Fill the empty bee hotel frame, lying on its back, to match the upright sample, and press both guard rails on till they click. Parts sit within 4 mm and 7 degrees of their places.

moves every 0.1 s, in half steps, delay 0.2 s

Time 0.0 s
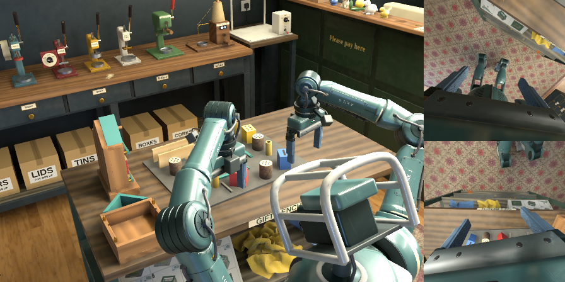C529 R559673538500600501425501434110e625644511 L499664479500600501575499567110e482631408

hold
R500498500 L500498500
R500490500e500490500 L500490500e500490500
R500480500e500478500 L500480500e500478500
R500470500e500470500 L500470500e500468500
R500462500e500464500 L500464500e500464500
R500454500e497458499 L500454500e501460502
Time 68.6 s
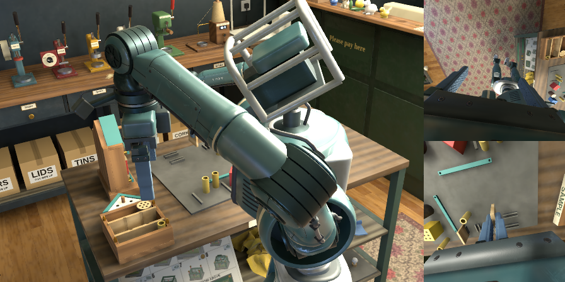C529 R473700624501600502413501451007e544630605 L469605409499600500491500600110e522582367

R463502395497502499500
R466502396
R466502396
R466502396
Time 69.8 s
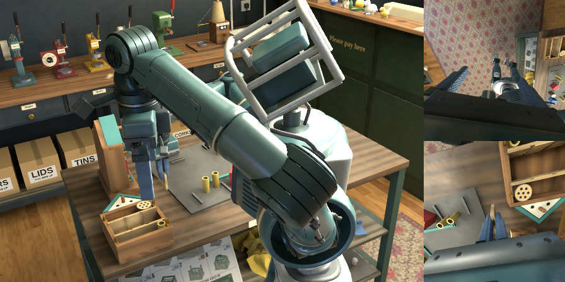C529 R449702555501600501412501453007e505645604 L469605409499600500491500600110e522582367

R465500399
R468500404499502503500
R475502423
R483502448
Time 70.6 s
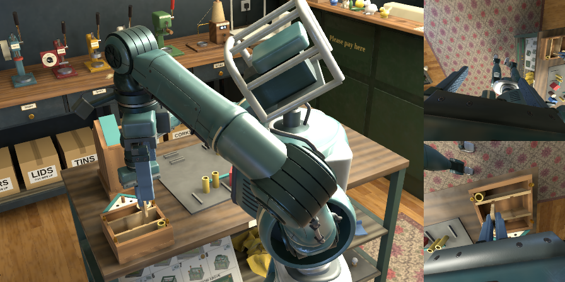C529 R439702526500600500411500455007e479652589 L469605409499600500491500600110e522582367

hold
R499506498499500498500
R501510497497502499500
R501512497495502498500
R501512497
R499512498497502499500
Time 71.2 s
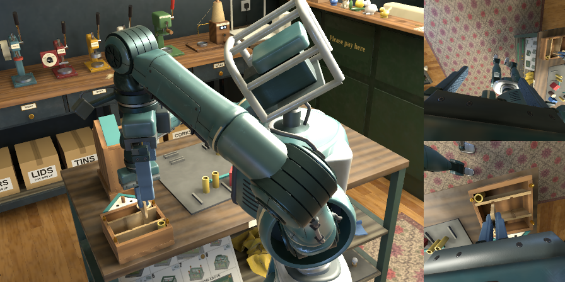C529 R439704525500600498411500455007e480653589 L469605409499600500491500600110e522582367

R499514498
R500516500
R503518501
hold
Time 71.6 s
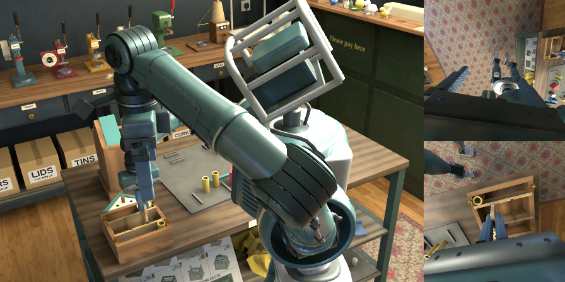C529 R439707525501600497410499456007e480654589 L469605409499600500491500600110e522582367

R500504500
hold
hold
R500518500
R500534500
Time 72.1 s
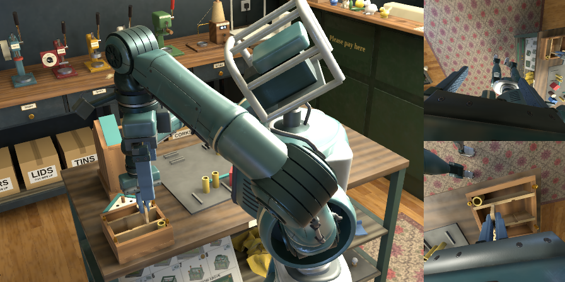C529 R439708525501600496410499456007e481654589 L469605409499600500491500600110e522582367

R500554500
R501570497
R502576495
R496478496
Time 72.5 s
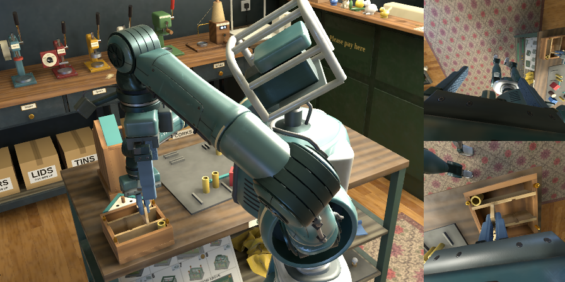C529 R439715526501600497410499456008e481656589 L469605410499600500491500600110e522582367

R495456498499500503500
R496478500499500503500
R503502501
hold
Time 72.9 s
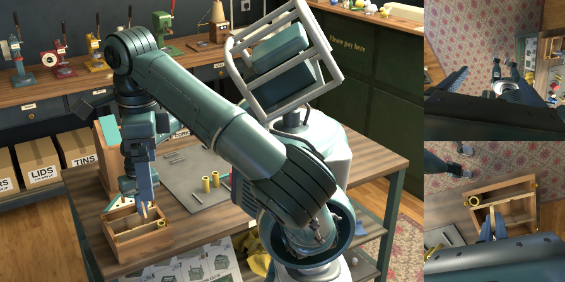C529 R438711526500600497410499456007e481656589 L469605409499600500491499600110e522582367

R500494500
R500482500
R501472502
R501470502
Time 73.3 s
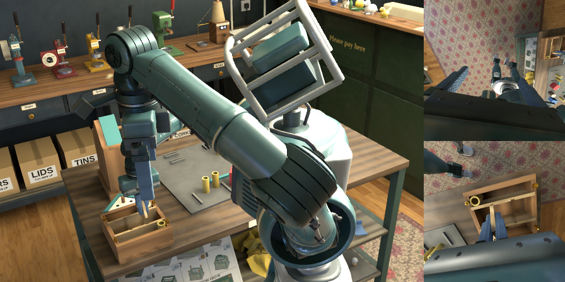C529 R438709526500600496410499456007e481655589 L469605409499600500491500600110e522582367

R500478500
hold
hold
hold
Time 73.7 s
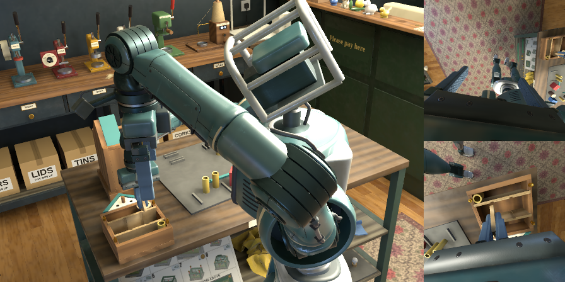C529 R439704526500600496410499456007e481653589 L469605409499600500491500600110e522582367

R500504500505500502500
R500510500509500504500
R502512499513500507500
R502512499513500507500
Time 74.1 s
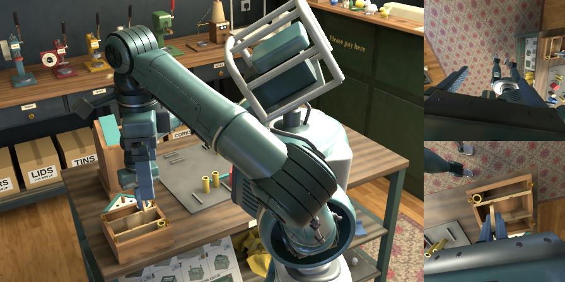C529 R438705526499600500410499456007e480654589 L469605409499600500491500600110e522582367

R502510499512500505500
R502510499512500505500
R502510499512500505500
R502512499512500505500
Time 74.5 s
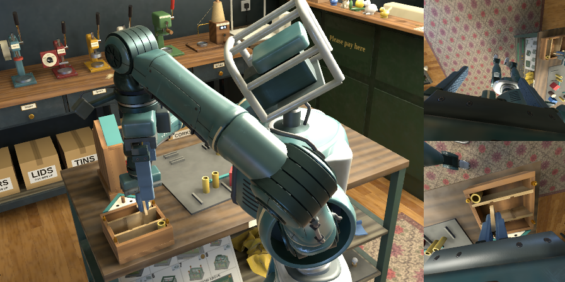C529 R439708526494599509410499456007e478655586 L469605409499600500491500600110e522582367

R500514500
R500518500503500501500
R500520500
R500518500
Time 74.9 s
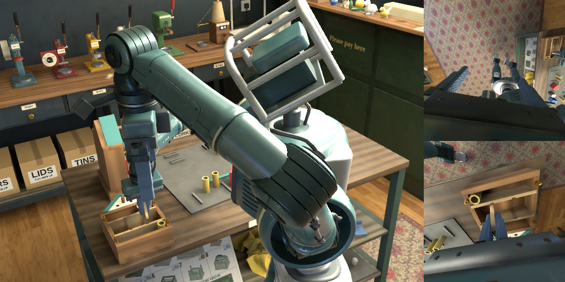C529 R439711526492599514410499456007e476656585 L469605409499600500491500600110e522582367

R500510500
hold
hold
R500516500
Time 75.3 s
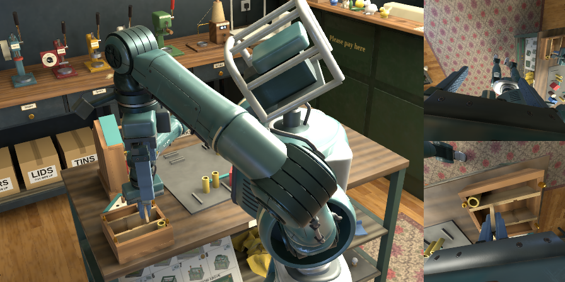C529 R439713526492599514410499456007e476657585 L469605409499600500491500600110e522582367

R500532500
R500542500
R500554500
R501566497
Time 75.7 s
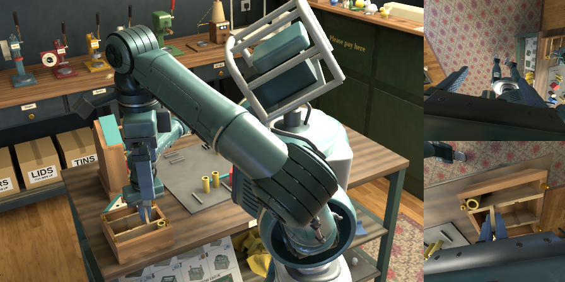C529 R439716526491599514410498456007e477658585 L470604409499600500491499600110e522582367

R502570499
R501546497
hold
hold
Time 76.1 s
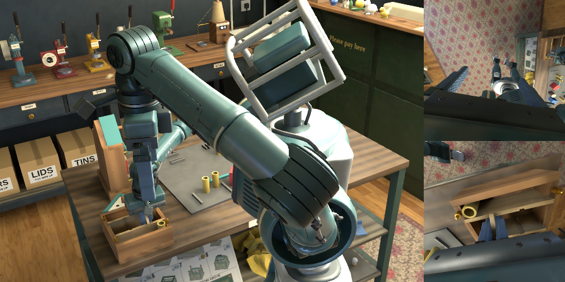C529 R439723526490598515410498456007e477661584 L469605409499600501491499600110e522582367

hold
R502510499
R502494499
R502476499
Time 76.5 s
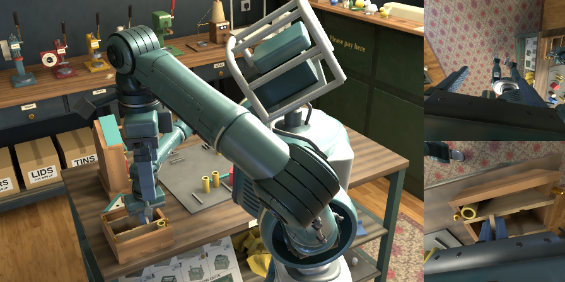C529 R439723526491599515410499456007e477661584 L469605409499600500491500600110e522582367

R501460502
R501454502
R498454501
R500460500
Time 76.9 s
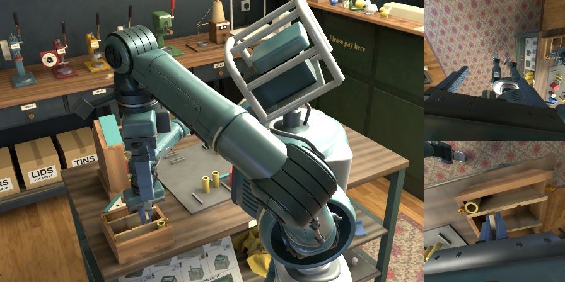C529 R439716526492599514410499456007e477658585 L469605409499600500491500600110e522582367

R500466500
R500480500
hold
hold
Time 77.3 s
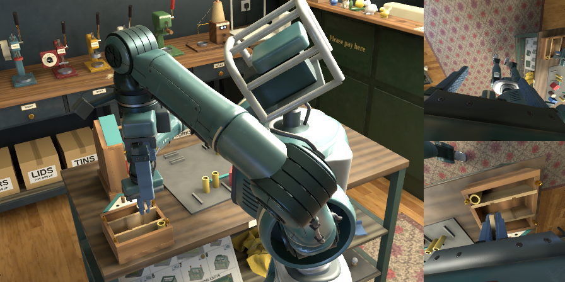C529 R439709526492599514410499456007e476656585 L469605409499600500491500600110e522582367

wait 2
R502500499495500498500
R501498497488500495500
R502496495482500491500
R502494495477500489500
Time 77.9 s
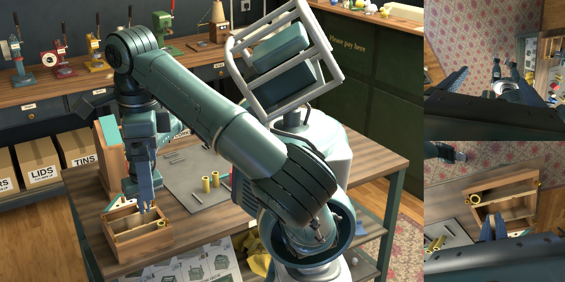C529 R439709525493599512410499456007e477656586 L469605409499600500491499600110e522582367

R504494494475500490500
R504492494477498489500
R502494495481498489500
R501496497486500494500
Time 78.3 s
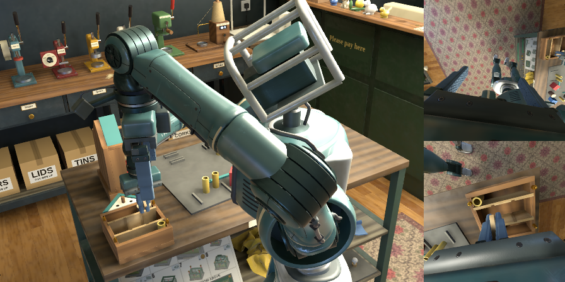C529 R440708524500600495410498456007e481655589 L469605409499600500491500600110e522582367

hold
hold
hold
hold
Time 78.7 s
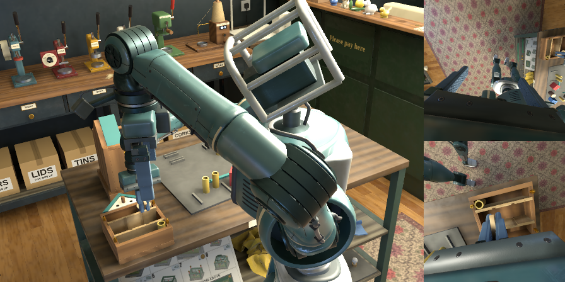C529 R440707524504599486410497456007e483655591 L469605409499600500491500600110e522582367

R505502520504500500500
R513502543508500503500e523480520
R520502571514500506500e544476534
R523502591518500509500
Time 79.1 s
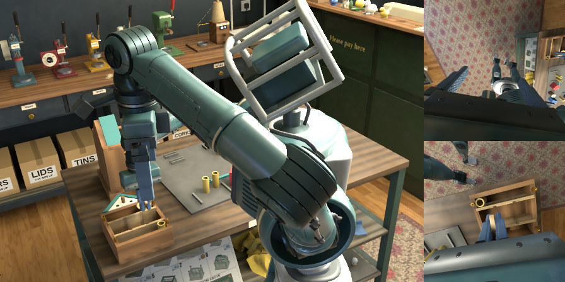C529 R442707530502600491410498456007e485653593 L469605409499600500491500600110e522582367

R528502600521500510500
R529502602521500510500
R529502602521500507500
R527502603521500507500
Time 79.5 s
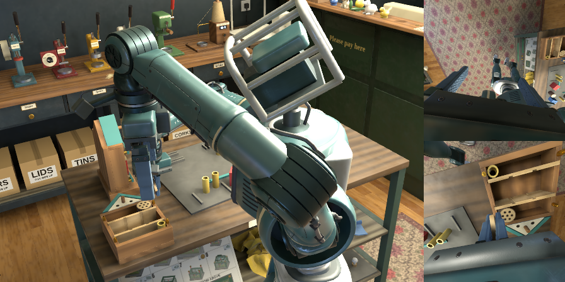C529 R447707549496600504410498455007e500648601 L469605409499600500491499600110e522582367

R527502603521502510500
R527502603521502510500
R529502602521500510500
R528508600521500510500
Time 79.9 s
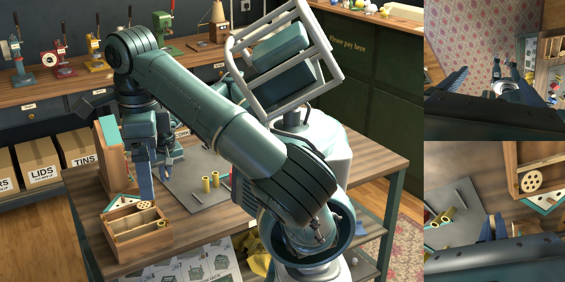C529 R453707572489597520410499456007e517641606 L469605409499600500491499600110e522582367

R524526593520500508500
R521548581517500507500
R515570557512502505500
R508582534506502504500
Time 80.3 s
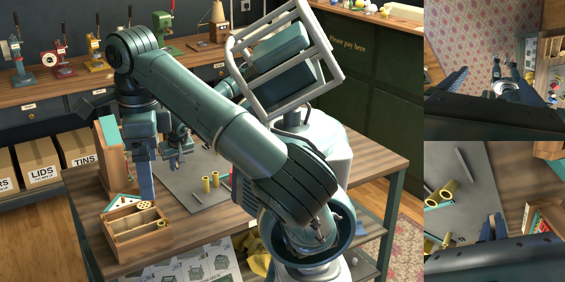C529 R459713592483593534411500455007e529634607 L469605409499600500491499600110e522582367

R503572514
R501550502
R501532497
R501522497
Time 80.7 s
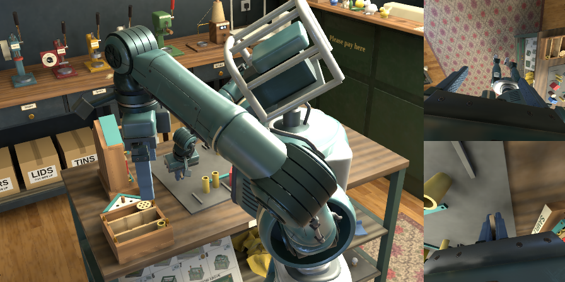C529 R460729597482591536410500456007e525637607 L469605409499600500491500600110e522582367

R500518500
R498516501500500500510
R500510500500500500508
hold
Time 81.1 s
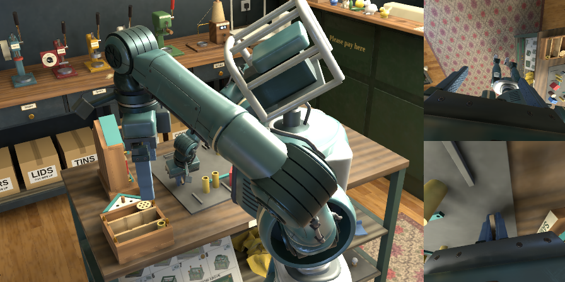C529 R460732597482591536410500456013e523638607 L469605409499600500491500600110e522582367

hold
hold
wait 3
R500484500500500500507
R500466500
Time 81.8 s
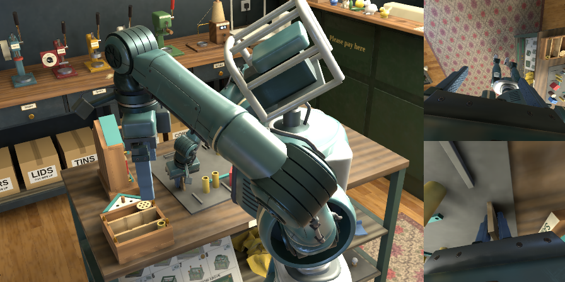C529 R460733597482591536410500455015e523639607 L469605409499600500491500600110e522582367

R500458500491500496500
R501456497482500491500e530486501
R501456497476500487500
R503458496470500484500
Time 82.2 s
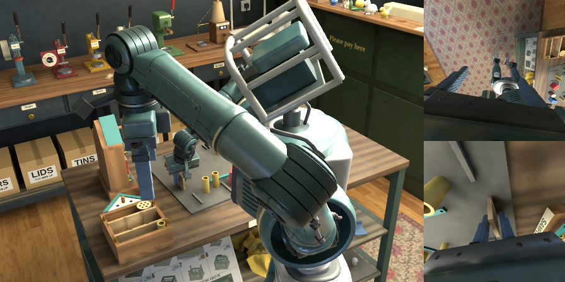C529 R461725597484593532410500456022e527635607 L469605409499600500491499600110e522582367

R503458496467500483500
R500460496469498487500
R501468497477498489500
R501478497484500490500
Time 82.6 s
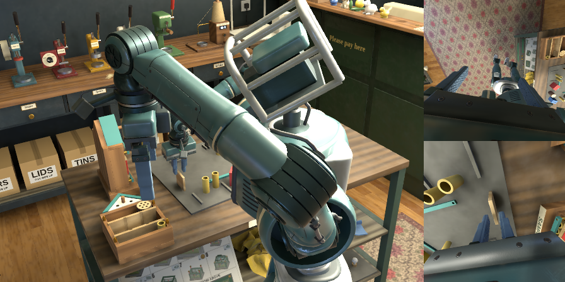C529 R461715596496600508410500455022e531633607 L469605409499600500491500600110e522582367

R501488497
R499496498497500499500
hold
hold
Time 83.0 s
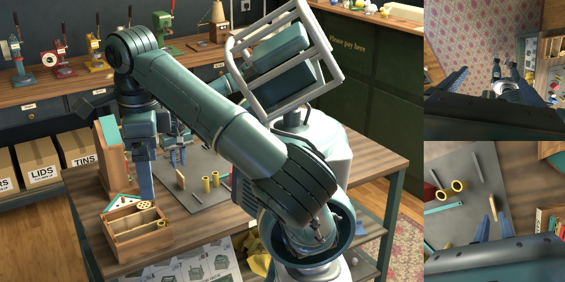C529 R461712595500600500411500455022e531634607 L469605409499600500491500600110e522582367

hold
hold
R502516499500500500497
R504532498502502499500
R504540498
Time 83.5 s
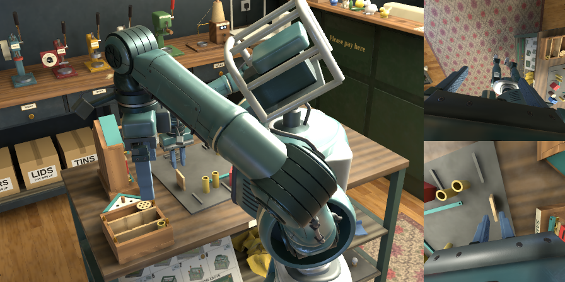C529 R461713595500600500411500455022e531634607 L469605409499600500491500600110e522582367

R502542499
R499538498
R500530500
R500518500
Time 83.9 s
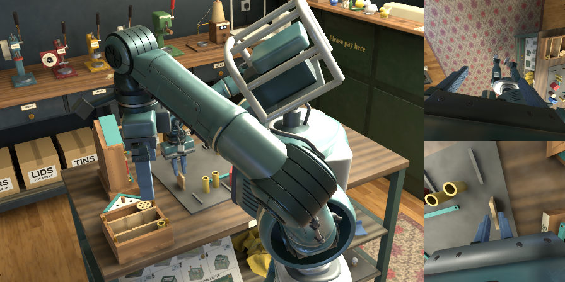C529 R462723595500600501410501456019e528635607 L469605409499600500491500600110e522582367

hold
hold
R500498500500500500481
hold
hold
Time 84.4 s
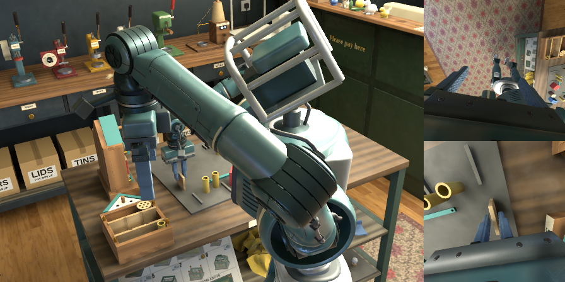C529 R462724595500600501410501456019e527636607 L469605409499600500491500600110e522582367

hold
hold
hold
R500496500
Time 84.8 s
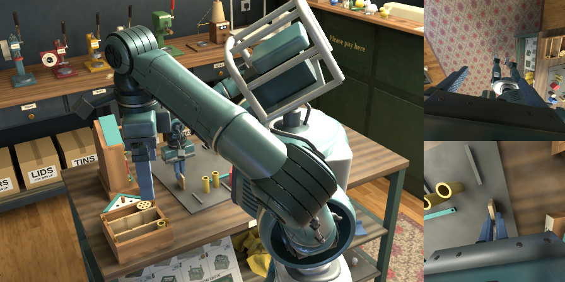C529 R462724595500600501410501456007e527636607 L469605409499600500491500600110e522582367

R500480500
R500458500
R498440496
R497428490
R491428473
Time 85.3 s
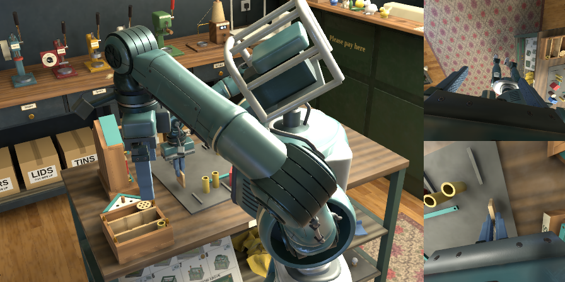C529 R462718595500600501410501456007e530634607 L469605409499600500491500600110e522582367

R484434454500498500500
R477452431
R471472414
R466490405
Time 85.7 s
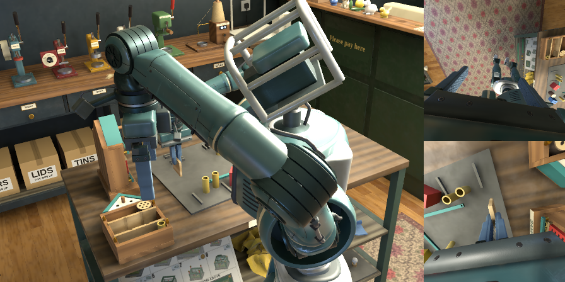C529 R458702585500600501410500456007e528635607 L469605409499600500491500600110e522582367

R464502402
R463504400500498500500
R463502400e408534477
R465504399
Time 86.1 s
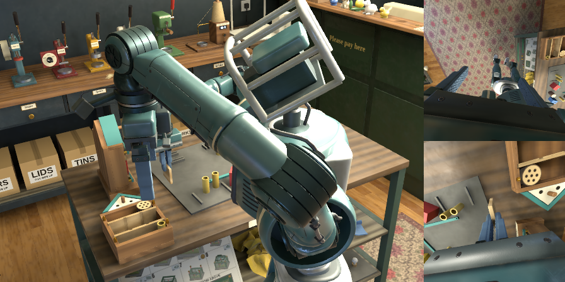C529 R451701566500600501410501456007e511643605 L469605409499600500491500600110e522582367

R463502400
R463504400
R466504405498498501500
R474502426
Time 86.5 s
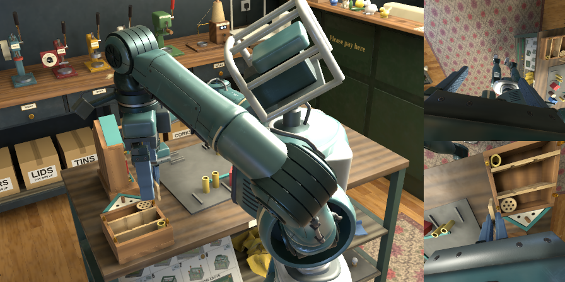C529 R443702544500600501411501455007e491650597 L469605409499600500491500600110e522582367

R483500448
R492500475
R496502493
hold
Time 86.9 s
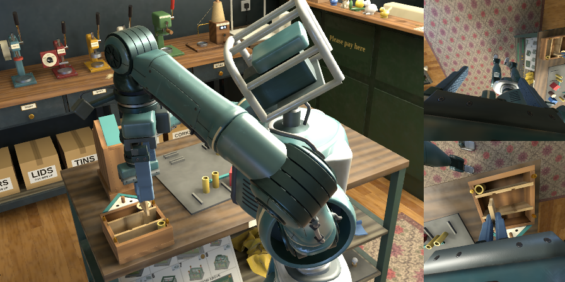C529 R438702529500600500411500454007e481653590 L469605409499600500491500600110e522582367

R500500500
R500500500
R500510500502502499500
R500522500
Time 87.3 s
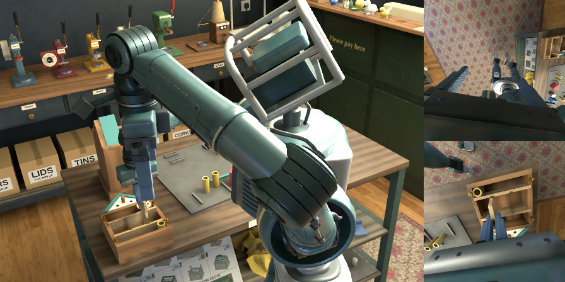C529 R437703529500600500411500455007e481653590 L469605409499600500491500600110e522582367

R499522498503502501500
R499516498
R502516499500500500500
R500518500
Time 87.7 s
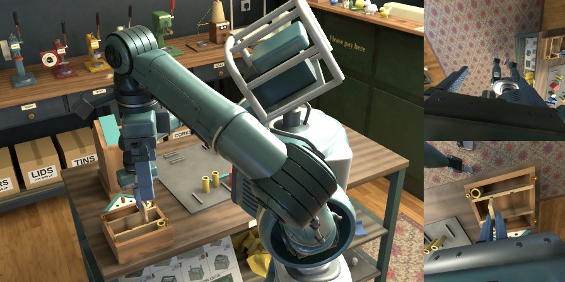C529 R438707529500600501410501456007e481655589 L469605409499600500491500600110e522582367

hold
R500504500
hold
hold
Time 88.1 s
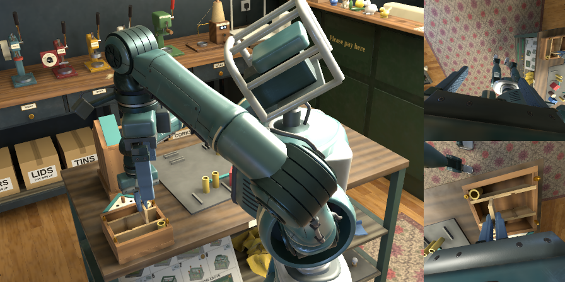C529 R438709529500600501410501456007e481656589 L469605409499600500491500600110e522582367

R500514500
R500530500
R500542500
R499544498
R499542498
